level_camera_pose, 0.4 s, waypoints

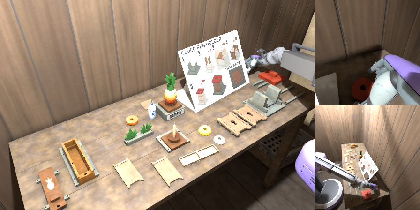R 506 728 1276, -61 79 6, 10 0 100, 46, tips 15 3 122, 16 92 122, 6 36 86, -8 31 78, -18 32 70. Base. Camera 756, 0 62 79, 100 1 0
R626682569439579506510500600046t500500500i500500500m500500500r500500500l500500500 B500500500

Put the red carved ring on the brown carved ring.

R626685569439579506510500600047r500500499
